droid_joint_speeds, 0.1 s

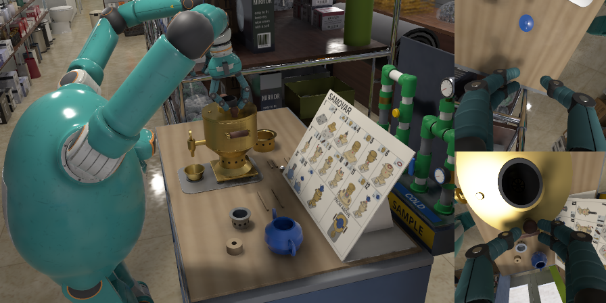R joints 144 48 -106 97 128 -79 81, 423 -54 270, 13 -6 -99, 96 -26 14, 23, tips 0 -22 145, 12 19 146, -12 19 147. L joints 126 80 -93 95 -62 98 -131, 441 297 272, 0 0 -100, -99 -15 0, 30, tips 0 24 146, 12 -23 147, -12 -23 146. Torso joints 477. Base. Camera -4 -1137 727, 31 83 -46, 92 -38 -7

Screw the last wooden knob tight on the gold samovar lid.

[-0.30, 0.27, 0.42, 0.15, -0.17, 0.01, -2.09, 0.81, 0.000, 0.000, 0.000, 0.000, 0.000, 0.000, 0.000, 0.000, 0.000, 0.03, 0.03, 0.01, 0.03, 0.00, 0.01, 0.02, 0.76, 0.000, 0.000, 0.000, 0.000, 0.000, 0.000, 0.000, 0.000, 0.000, -0.003, 0.000, 0.000, 0.00]
